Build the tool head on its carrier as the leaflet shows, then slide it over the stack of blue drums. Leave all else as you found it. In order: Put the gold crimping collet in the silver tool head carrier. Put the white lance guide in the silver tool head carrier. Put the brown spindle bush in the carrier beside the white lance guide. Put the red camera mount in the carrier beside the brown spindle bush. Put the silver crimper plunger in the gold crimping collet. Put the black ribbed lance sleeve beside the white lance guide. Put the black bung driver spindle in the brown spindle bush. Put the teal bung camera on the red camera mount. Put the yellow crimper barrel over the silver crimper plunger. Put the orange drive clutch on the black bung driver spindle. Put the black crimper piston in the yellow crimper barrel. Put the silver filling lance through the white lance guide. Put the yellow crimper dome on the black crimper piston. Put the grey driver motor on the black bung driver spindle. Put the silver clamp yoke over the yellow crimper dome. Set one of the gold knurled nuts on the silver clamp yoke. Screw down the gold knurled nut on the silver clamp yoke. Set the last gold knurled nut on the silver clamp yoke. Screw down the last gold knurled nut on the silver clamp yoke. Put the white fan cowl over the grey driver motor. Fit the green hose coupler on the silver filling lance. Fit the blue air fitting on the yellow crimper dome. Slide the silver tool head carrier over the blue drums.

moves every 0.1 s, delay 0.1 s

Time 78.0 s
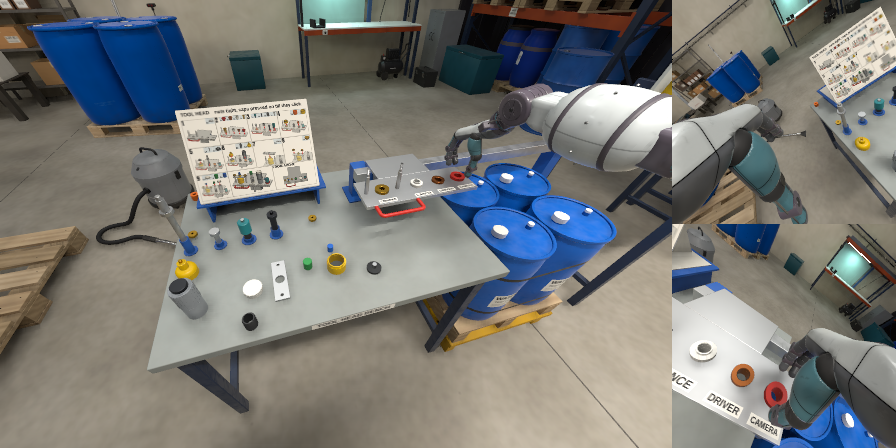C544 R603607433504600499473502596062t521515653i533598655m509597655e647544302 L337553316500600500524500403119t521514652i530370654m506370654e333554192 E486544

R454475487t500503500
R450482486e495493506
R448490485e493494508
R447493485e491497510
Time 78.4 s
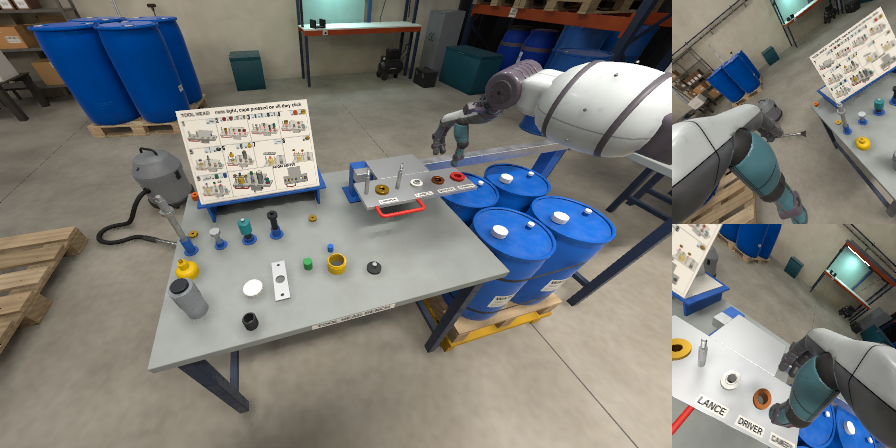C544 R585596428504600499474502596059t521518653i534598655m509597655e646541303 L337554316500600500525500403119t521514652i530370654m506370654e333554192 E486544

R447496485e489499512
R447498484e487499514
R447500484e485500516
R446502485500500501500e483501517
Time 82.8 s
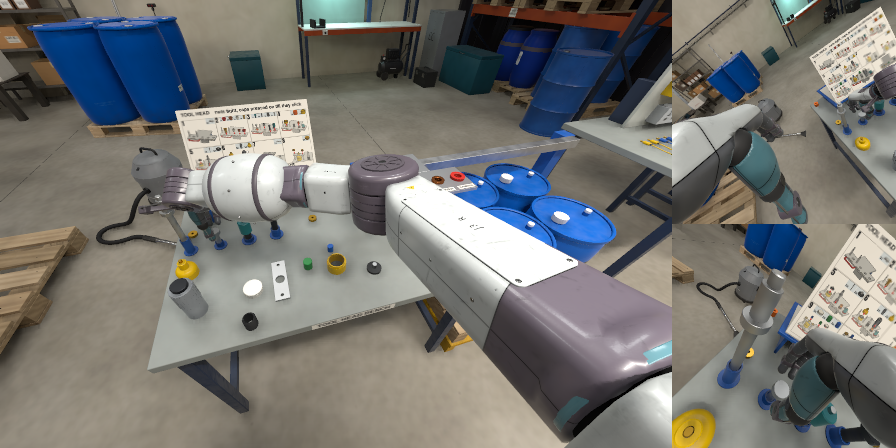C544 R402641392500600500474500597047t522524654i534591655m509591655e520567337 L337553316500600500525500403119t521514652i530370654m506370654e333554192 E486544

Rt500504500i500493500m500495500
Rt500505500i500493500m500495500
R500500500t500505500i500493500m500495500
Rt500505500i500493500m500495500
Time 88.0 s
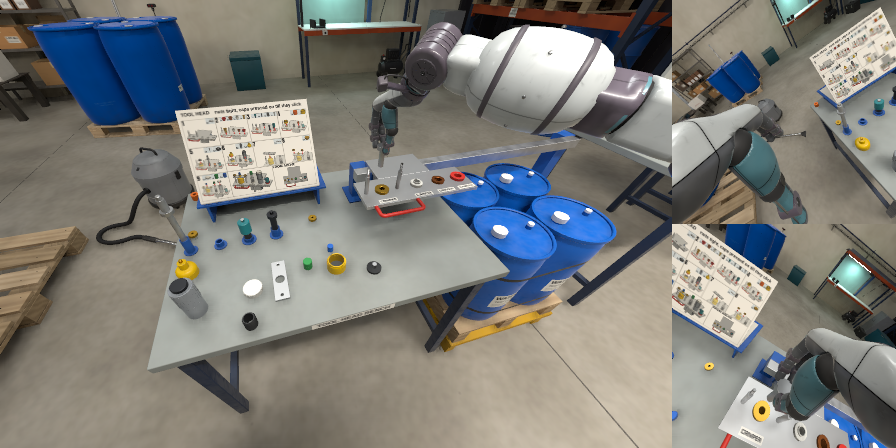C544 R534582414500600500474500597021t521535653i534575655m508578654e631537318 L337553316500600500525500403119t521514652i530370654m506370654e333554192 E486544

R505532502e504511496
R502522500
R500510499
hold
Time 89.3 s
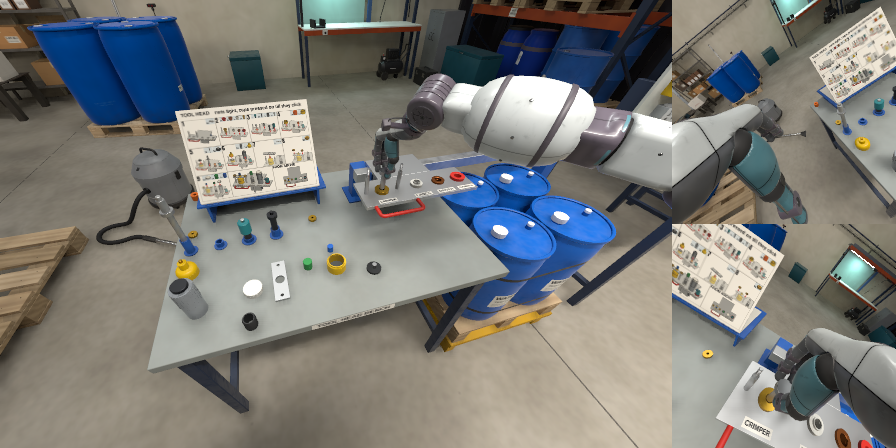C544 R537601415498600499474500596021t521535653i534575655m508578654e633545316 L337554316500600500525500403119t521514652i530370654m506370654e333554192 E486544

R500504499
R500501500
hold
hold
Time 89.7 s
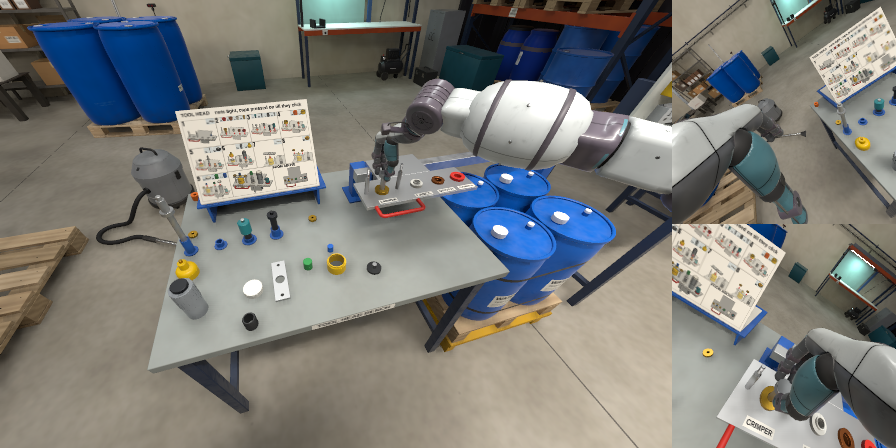C544 R537603415498600499474500597021t521535653i534575655m508578654e634546316 L337554316500600500525500403119t521514652i530370654m506370654e333554192 E486544

R500506500
R500514500
R500519500e500504500
R500520500e500503500
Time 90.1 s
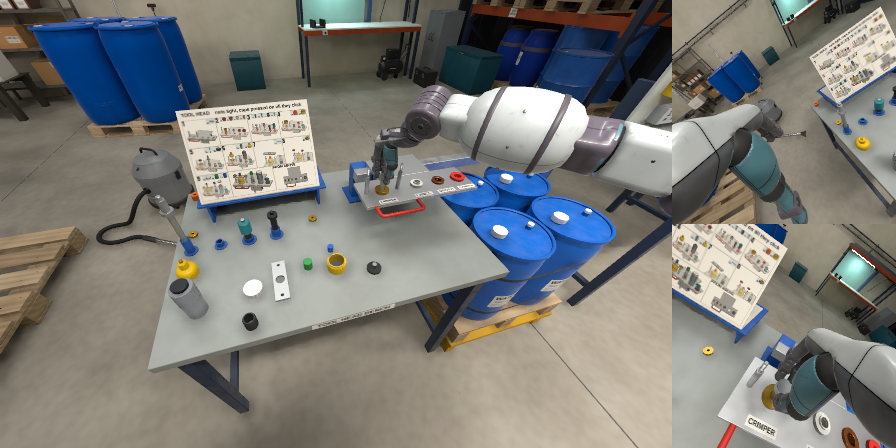C544 R537606415499600499474500597021t521535653i534575655m508578654e633547316 L337554316500600500525500403119t521514652i530370654m506370654e333554192 E486544

R500515500
R500510499
hold
R500501500
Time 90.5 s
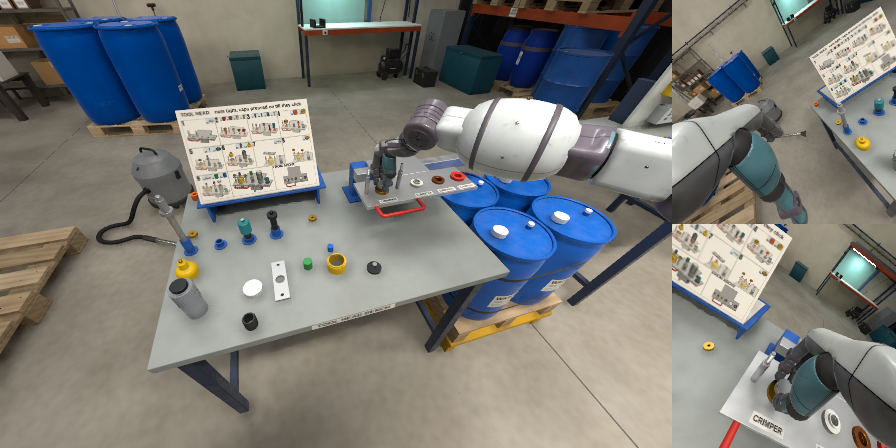C544 R537612415499600499474501596021t521535653i534575655m508578654e633548316 L337553316500600500525500403119t521514652i530370654m506370654e333554192 E486544

hold
hold
R500501500t502517496i498489497m500493498
R500502500t501506499i499496499m500498499
Rt500499500i500500499m500500499
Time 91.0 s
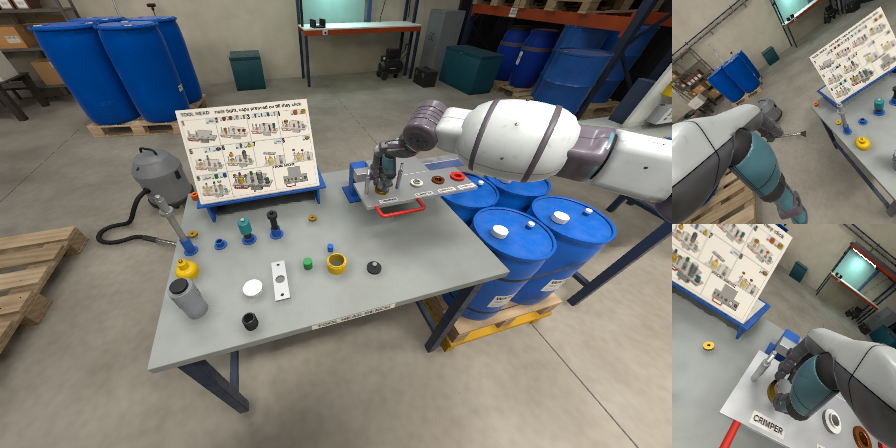C544 R537613415498600499474500596022t521534653i534575656m508578654e633549316 L337553316500600500525500403119t521514652i530370654m506370654e333554192 E486544

Ri500501500m500501500
Ri500501500m500501500
R500499500t500500499i500501500m500501500
R500494500t500498500i500503500m500503500
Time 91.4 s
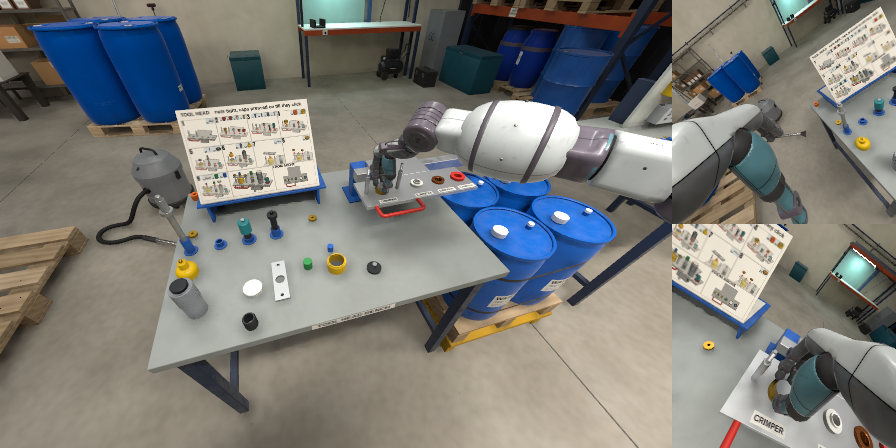C544 R537613415498600499474500596026t521532653i534577656m508579654e633549316 L337553316500600500525500403119t521514652i530370654m506370654e333554192 E486544

R500488500t500494500i499509499m500507500
R499478499t500491500i499513499m500510500
R498469498t500490500i500513499m501511500
R493459493t500490500i500512500m501511500e500484501
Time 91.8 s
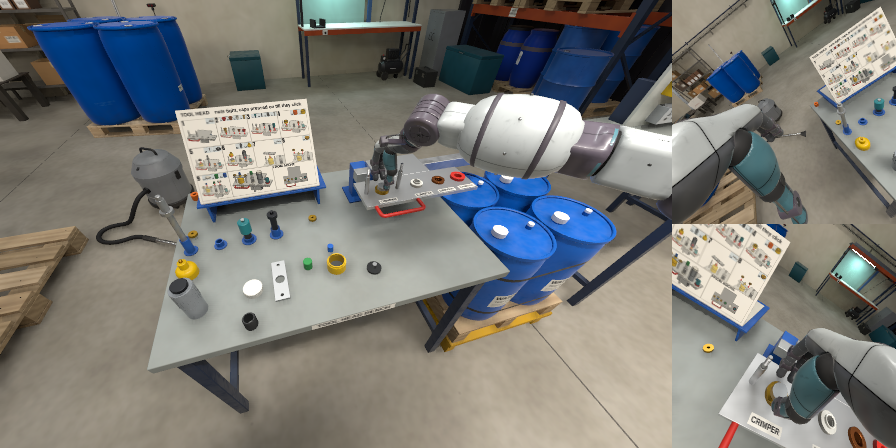C544 R537606415498600499474500597043t521525653i533588654m508588654e634546316 L337553316500600500525500403119t521514652i530370654m506370654e333554192 E486544

R487454487i500508500m501508500e499482502
R478460478t500497500e496485504
R469474469e492491507
R464489465500499499500e492495507
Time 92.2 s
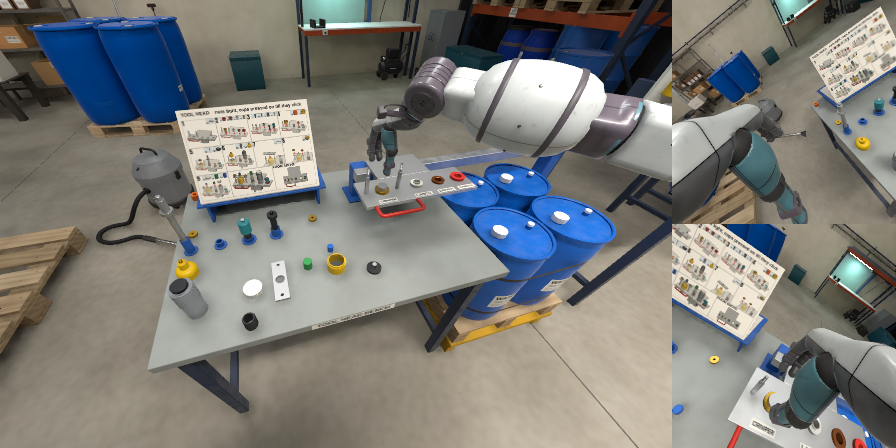C544 R531591409498600500474500597060t521518653i534597654m509598654e633541316 L337554316500600500524500403119t521514652i530370654m506370654e333554192 E486544

R463502463e489500509
R463511463e487503510
R463517463e484506512
R464520464e482508513
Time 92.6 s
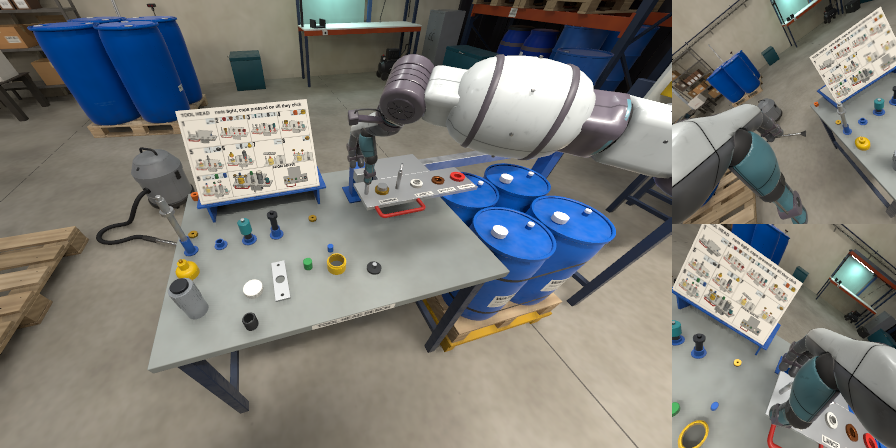C544 R515590394499600500473500596060t521517653i534598654m509598654e629541320 L337554316500600500525500403119t521514652i530370654m506370654e333554192 E486544

R464522465e480510514
R464522465e479510514
R464523465e475511515
R465523465e474512515
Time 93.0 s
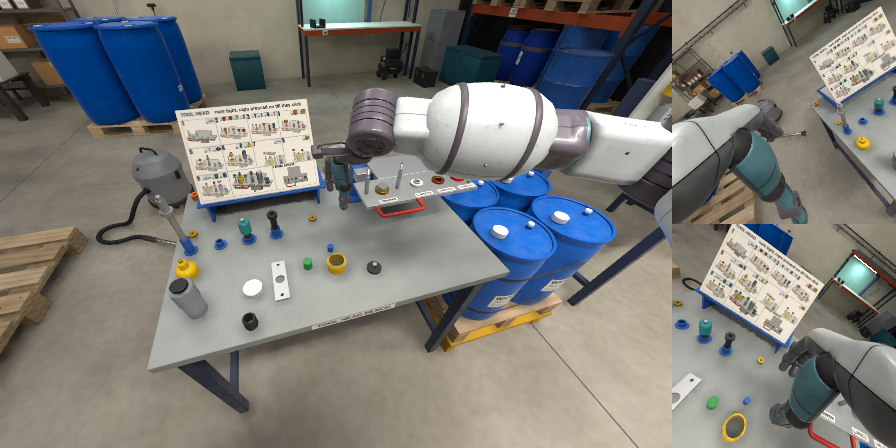C544 R500598379499600500473500596060t521518653i534598654m509598654e621544326 L337553316500600500525500403119t521514652i530370654m506370654e333554192 E486544

R465523465e469513516
R465524464500500499500
R466524465
R466523465
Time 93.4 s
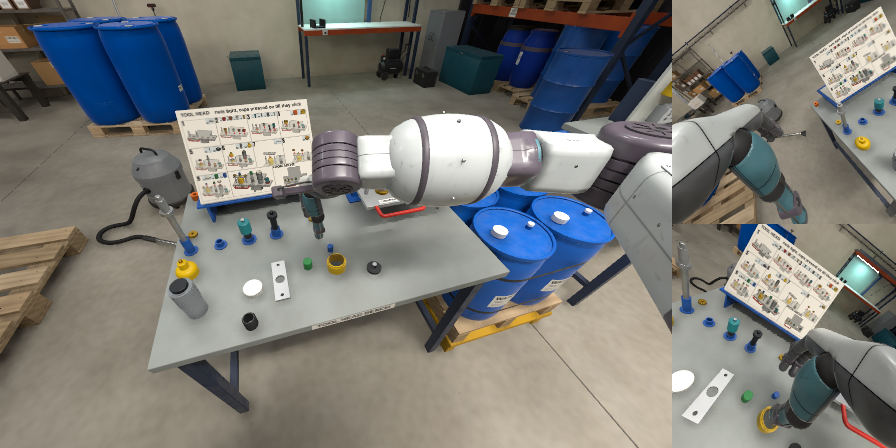C544 R484608363499600500473500596060t521518653i534598654m509598654e608550332 L337553316500600500525500403119t521514652i530370654m506370654e333554192 E486544

R466525465e462517513
R466526465e460517512
R466525465e459519510
R466526465e457523507
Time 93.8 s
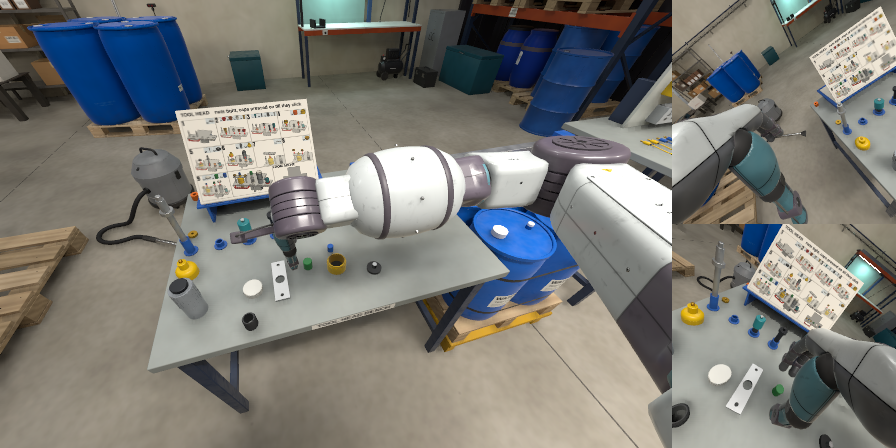C544 R468620347499600500474500596060t521518653i534598654m509598654e588560339 L337553316500600500525500403119t521514652i530370654m506370654e333554192 E486544

R467526466e457523505
R467527466e456523503
R468527466e456523501
R472524470e460522498
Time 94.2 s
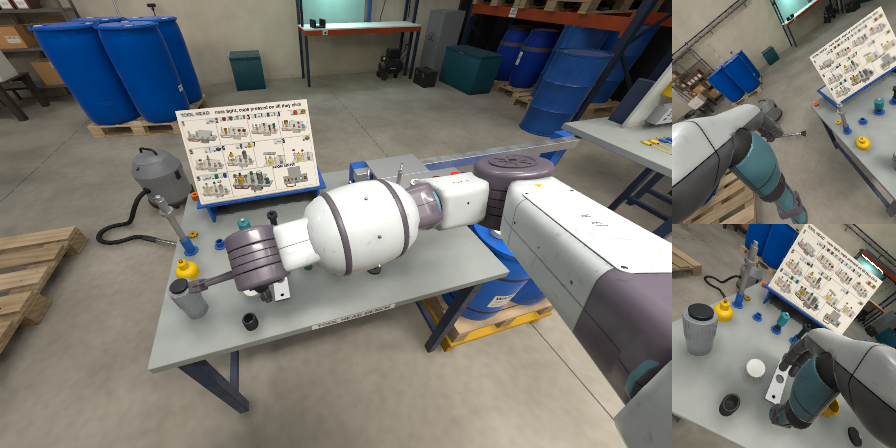C544 R453632332500600500474500596060t521518653i534598654m509598654e569571341 L337554316500600500525500403119t521514652i530370654m506370654e333554192 E486544

R477521476e469519497
R486515485
R494510493
R499505498
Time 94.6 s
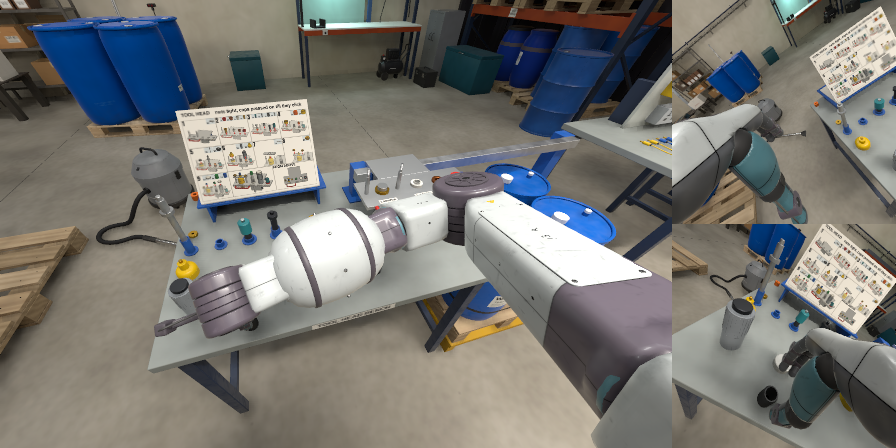C544 R445640323500600500473500596060t521518653i534598654m509598654e560577339 L337554316500600500525500403119t521514652i530370654m506370654e333554192 E486544

hold
hold
hold
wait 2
R499507501t500503500i500499500m500499500
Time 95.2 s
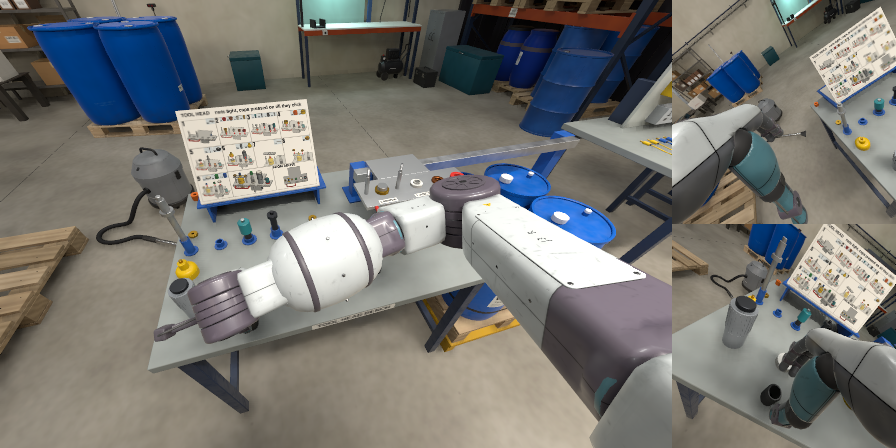C544 R445641323499600500473500596060t521518653i534598654m509598654e560577339 L337554316500600500525500403119t521514652i530370654m506370654e333554192 E486544

R498515502t500507500i500495500m500495500
R498521501e498508497
R499522500500500500500t500505500i500495500m500495500e498508497
R500519500t500504500i500495500m500495500
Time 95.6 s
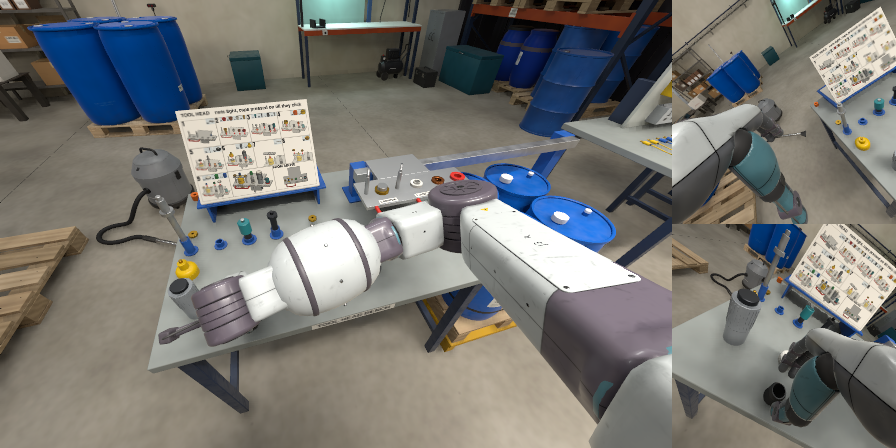C544 R444647323500600500473500596050t521523653i534593654m509593654e559580338 L337554316500600500525500403119t521514652i530370654m506370654e333554192 E486544

R500513500
R500505500t500504500i500496500m500496500
Rt500504500i500496500m500496500
R500500500t500504500i500496500m500496500
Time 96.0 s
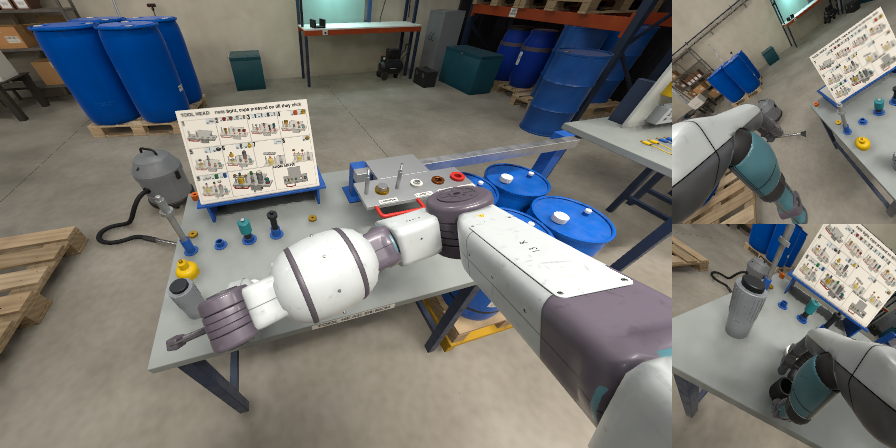C544 R444652323500600500473500596042t521527653i534589654m509589654e559582337 L337553316500600500525500403119t521514652i530370654m506370654e333554192 E486544

Rt500504500i500496500m500496500
Rt500504500i500496500m500496500
Rt500505500i500496500m500496500
Rt500505500i500496500m500496500
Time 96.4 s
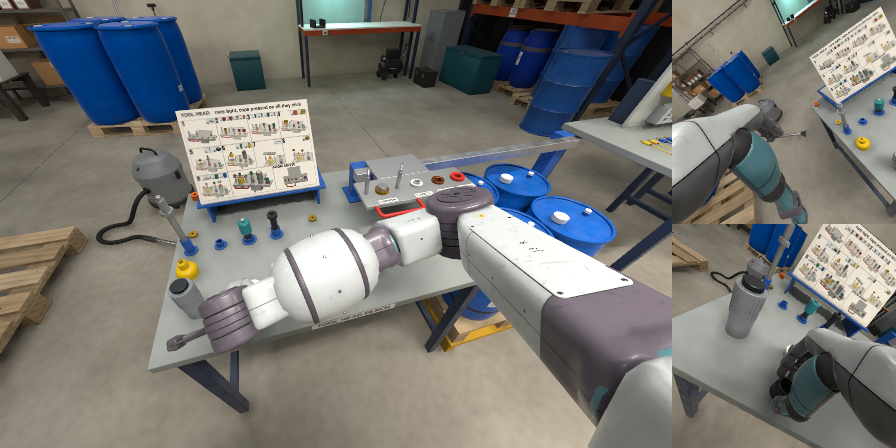C544 R444652323500600500473500596032t521532653i534583654m509584654e559582337 L337554316500600500525500403119t521514652i530370654m506370654e333554192 E486544

Rt500501500i500496500m500495500
Rt500501500i500501500m500499500
Rt501508498i500498499m500498499
Rt501515496i499496499m499496498
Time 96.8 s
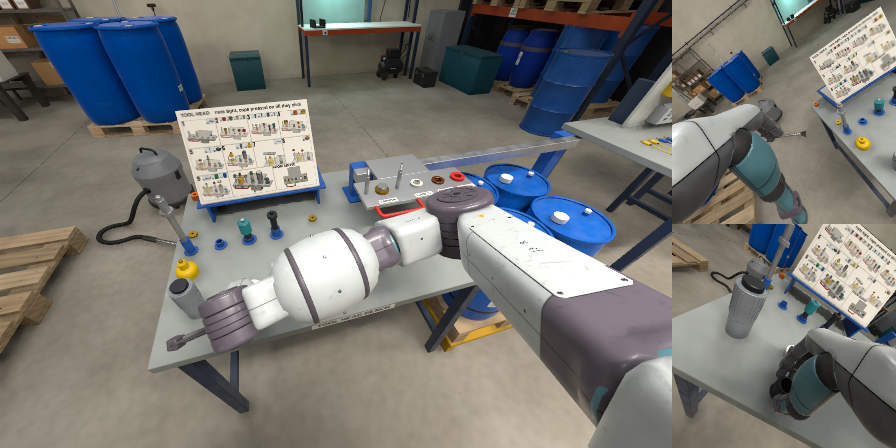C544 R444652323500600500473500596027t521533654i534580655m509581655e559582337 L337554316500600500525500403119t521514652i530370654m506370654e333554192 E486544

Rt501518495i499492498m499493497
Rt501515496
R500499500t501515496i499491498m500492497
R500492500
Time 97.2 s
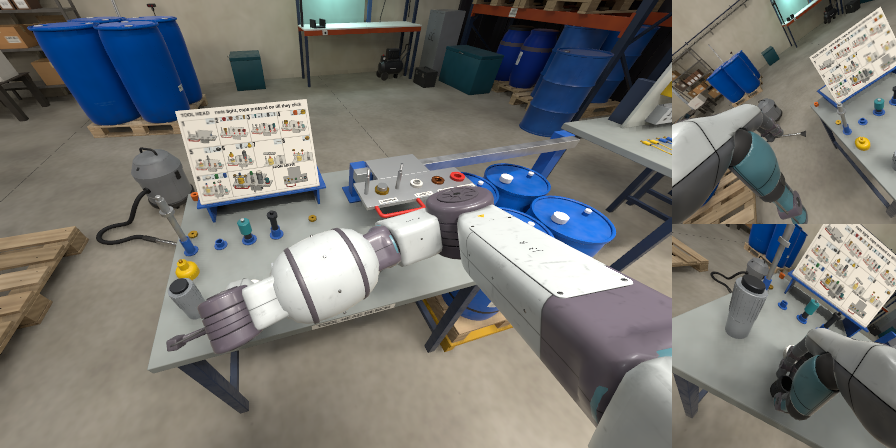C544 R444652323500600500473500596024t521536653i534580654m509581654e559582337 L337554316500600500525500403119t521514652i530370654m506370654e333554192 E486544

R500485500i499492498
R500479500t502515496e499488505
R500479500e499487505
R500487500
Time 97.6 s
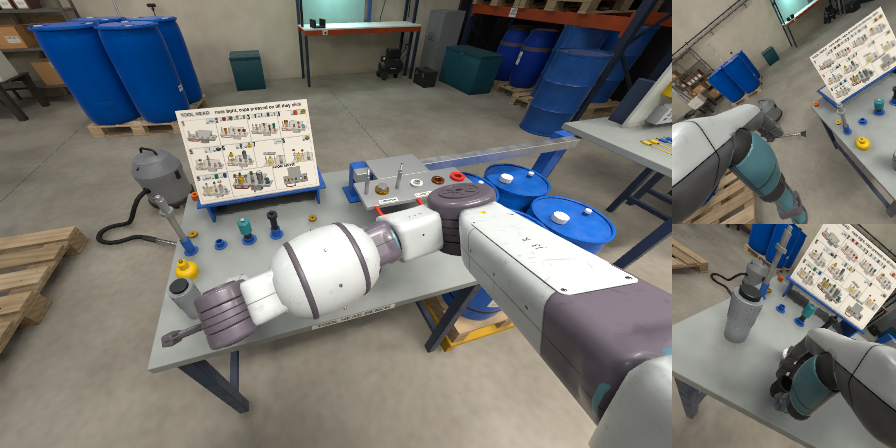C544 R444645323499600500473500596024t521536653i534580655m509581654e559578339 L337553316500600500525500403119t521514652i530370654m506370654e333554192 E486544

hold
hold
R500500500
R500497500
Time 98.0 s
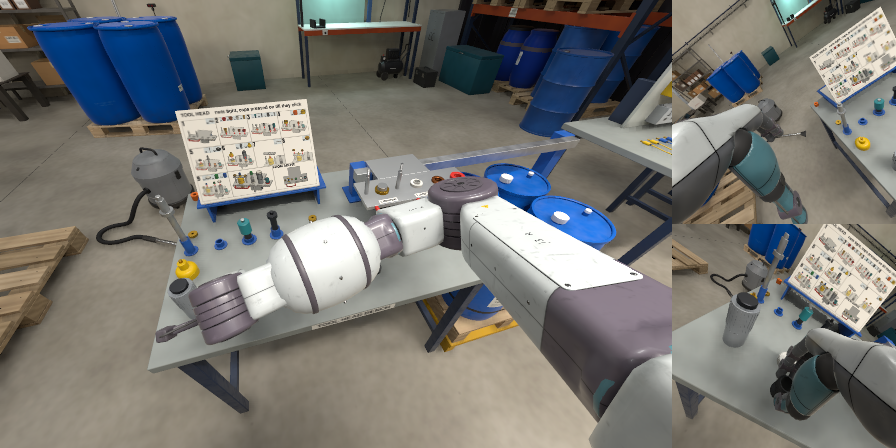C544 R444643323500600500473500596024t521536653i534580655m509581654e559578339 L337553316500600500525500403119t521514652i530370654m506370654e333554192 E486544

R501488501
R505477503
R513467509e515479506
R522463516e526473506
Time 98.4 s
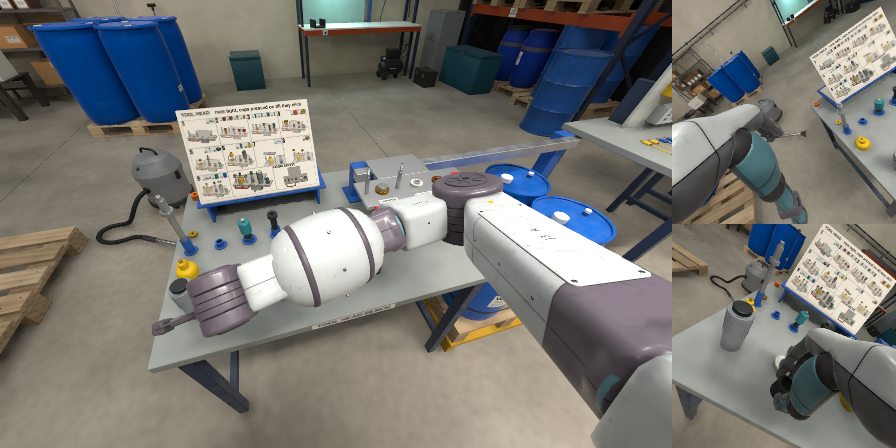C544 R447634325500600500473500596024t521536653i534580655m509581654e562573340 L337553316500600500524500403119t521514652i530370654m506370654e333554192 E486544

R531465523e538473503
R538472528e547476499
R542479530e552479495
R543483531e554481491
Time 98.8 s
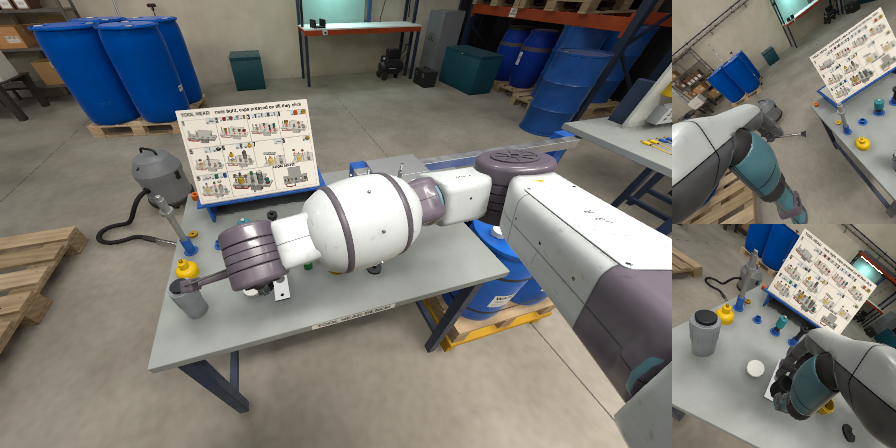C544 R460622334499600500473500596024t521536653i534580655m509581654e576565341 L337553316500600500524500403119t521514652i530370654m506370654e333554192 E486544

R543486532e554484487
R543487532e552485484
R543488532e550485482
R543487533e547484481
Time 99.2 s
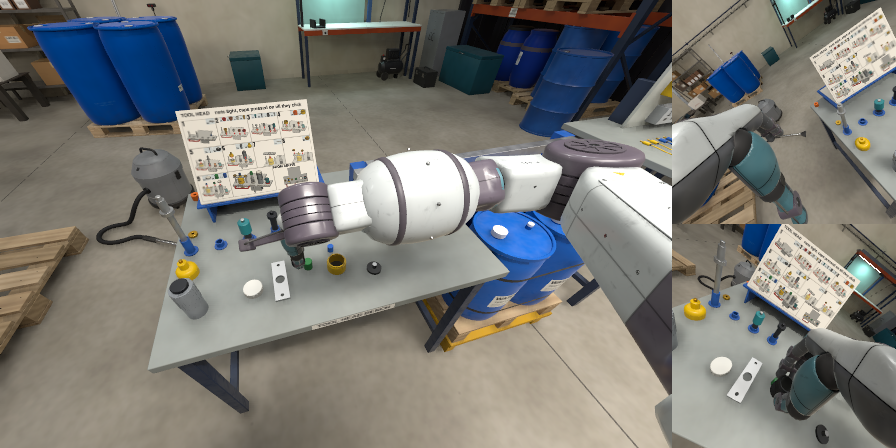C544 R478617348500600500473500596024t521536653i534580655m509581654e599558336 L337554316500600500524500403119t521514652i530370654m506370654e333554192 E486544

R542485534e544485480
R542483533e541486478
R541482533e538486478
R541482534e534486478
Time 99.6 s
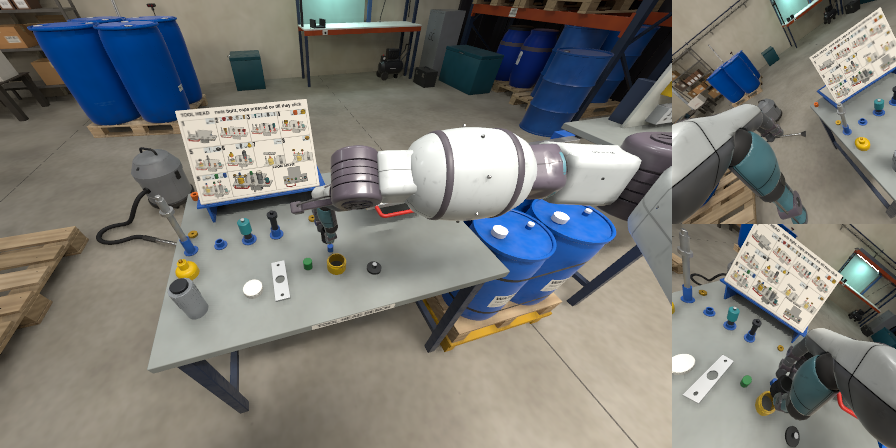C544 R497610362500600500473500596024t521536653i534580655m509581654e618551327 L337554316500600500524500403119t521514652i530370654m506370654e333554192 E486544

R540482534e530488479
R540480534e528488479
R539481533e524489481
R539479534e521490482
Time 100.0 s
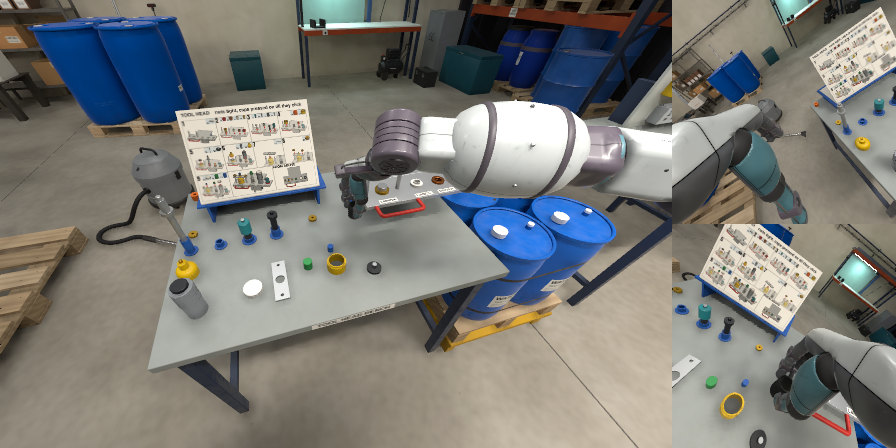C544 R514602376500600500473500596024t521536653i534580655m509581654e631546318 L337554316500600500524500403119t521514652i530370654m506370654e333554192 E486544

R538478535e518491484
R539479534e516491485
R539480534e515492486
R538479535e511493489
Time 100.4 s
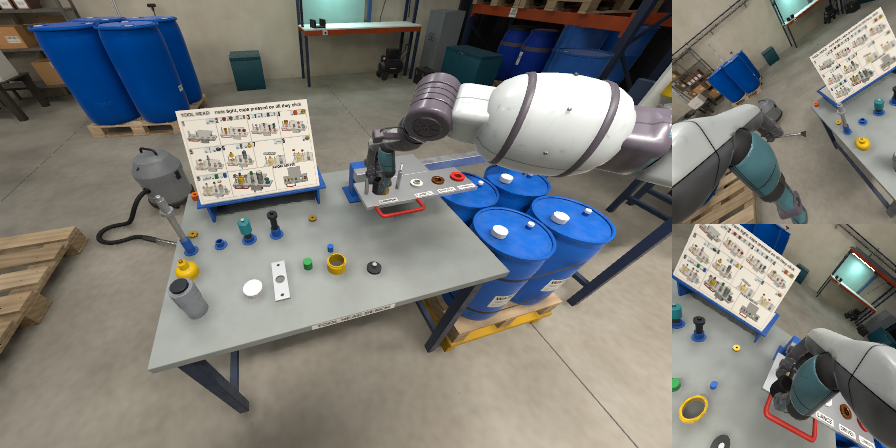C544 R531593391500600499473501596024t521536653i534580655m509581654e639541311 L337554316500600500524500403119t521514652i530370654m506370654e333554192 E486544

R539481535501501500500e510495490
R539484535e506495493
R541490536e505498494
R541494537e503498497
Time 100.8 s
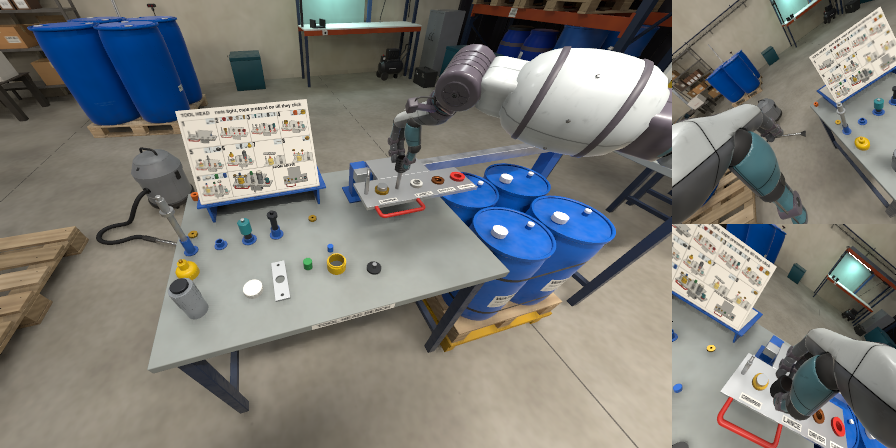C544 R550585408500600500474500596024t521536653i534580655m509581654e644539306 L337554317500600500525500403119t521514652i530370654m506370654e333554192 E486544

R539508535e503503497
R535518532
R526530523t503515496i498491497
R516539513
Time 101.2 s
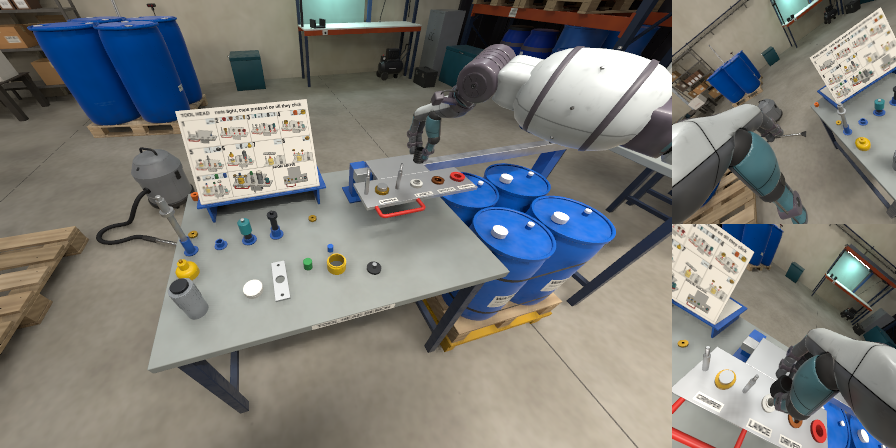C544 R564590420500600500474500597024t521536653i534580655m509581654e644540306 L337553316500600500525500403119t521514652i530370654m506370654e333554192 E486544

R507532506501500500500
R502521502
R500510500
Rt501510498i499494499m500495499
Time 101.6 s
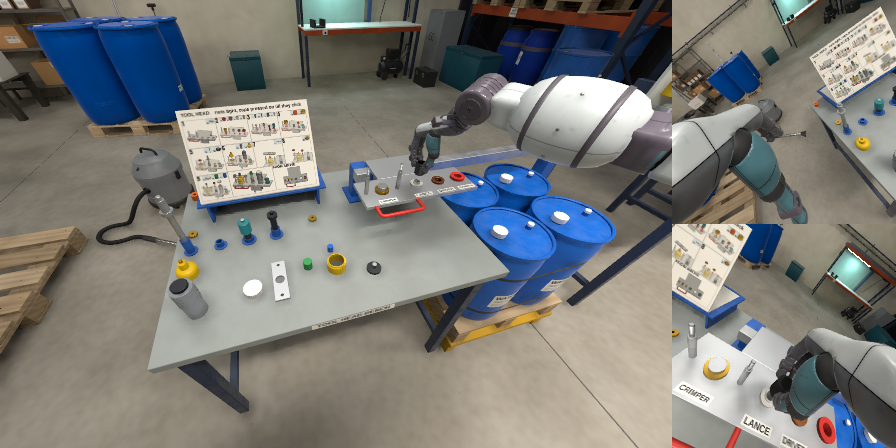C544 R567602423500600500474500596024t522536653i534580654m509580654e644544306 L337554316500600500525500403119t521514652i530370654m506370654e333554192 E486544

hold
Ri499494498m500495498
hold
hold
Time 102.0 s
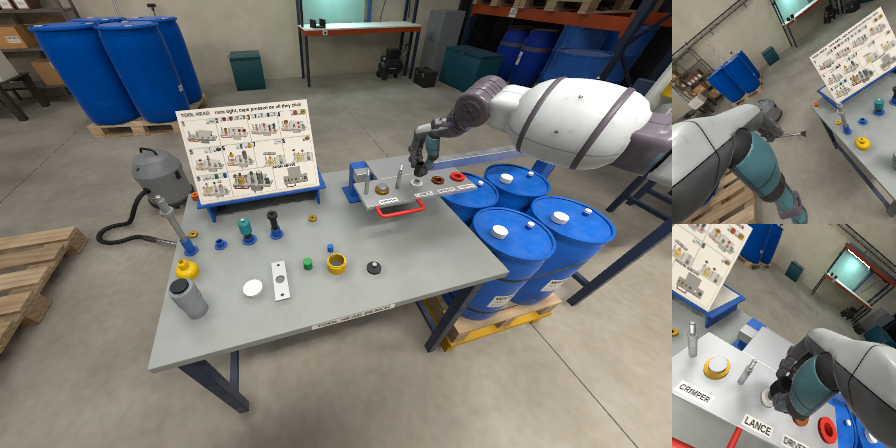C544 R567602423500600500474500596025t522535653i534580654m509580654e644545306 L337554316500600500525500403119t521514652i530370654m506370654e333554192 E486544

hold
R500508500500500501500
R501515500e501501499
R501517500
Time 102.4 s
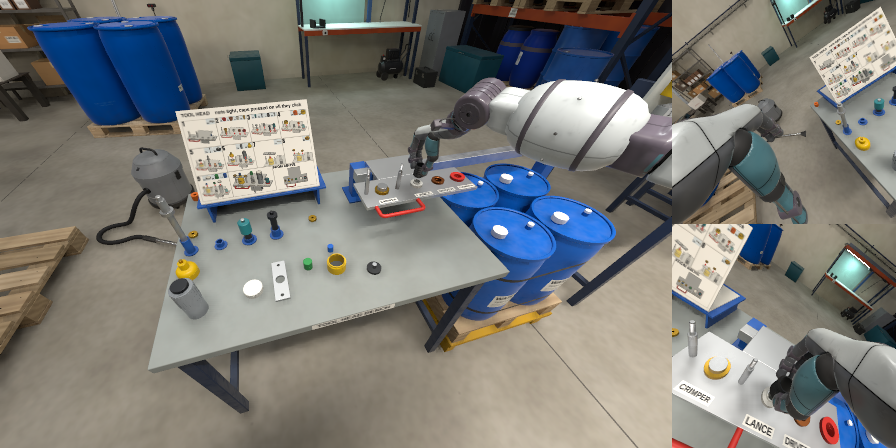C544 R567604423499600500474500596025t522535653i534580654m509580654e644545306 L337554316500600500525500403119t521514652i530370654m506370654e333554192 E486544

R500512500500500501500
R500510499
R500509500
R500506500
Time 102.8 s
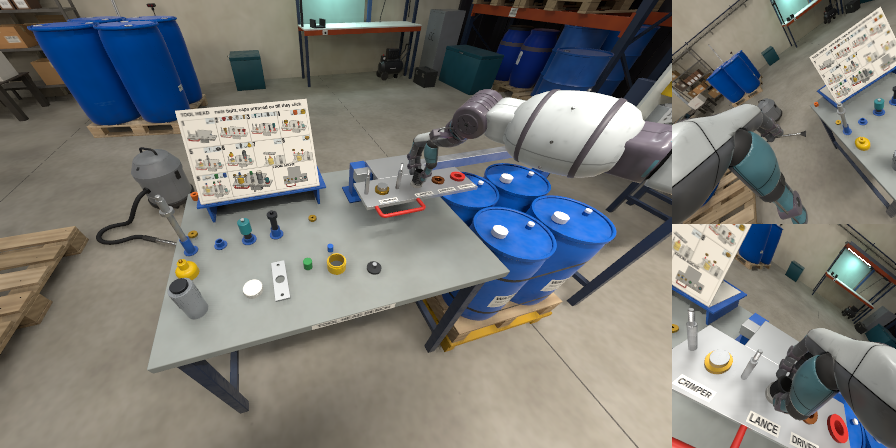C544 R567609423498600500474500597025t522535653i534580654m509580654e644546305 L337553316500600500525500403119t521514652i530370654m506370654e333554192 E486544

hold
Rt501513497i499494499
Rt501515496i499493498m500494498
Rt501512497i499494498m500495498
R500501500t500504499i500498499m500498499
R500500500t500499500i500501500m500501500
Rt500499500
